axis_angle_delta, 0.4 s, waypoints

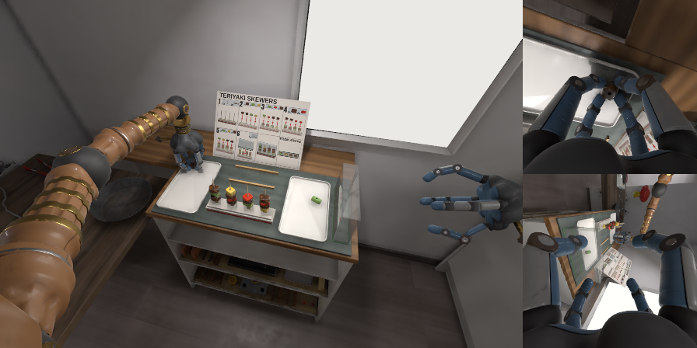R 561 -392 260, 12 94 -33, 73 14 67, 112, tips 0 -66 179, 66 0 179, 0 66 178, -66 0 178. L 867 410 35, 0 0 -100, 56 83 0, 33, tips 0 25 181, 23 0 181, 0 -27 182, -24 0 181. Base. Head 7 45. Camera 117 8 760, 70 9 -71, 12 -99 0

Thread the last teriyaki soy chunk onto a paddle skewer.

right position: 0.1 0.0 0.0; gripper: 11.2; thumb: 0.0 0.0 0.0; index: 0.0 0.0 0.0; middle: 0.0 0.0 0.0; ring: 0.0 0.0 0.0
left position: 0.0 0.0 -0.3; gripper: 1.7; thumb: 0.0 -1.1 -0.7; index: -1.2 0.0 -0.9; middle: 0.1 1.7 -1.0; ring: 1.3 0.0 -0.9
base: 0.0 0.0 0.0
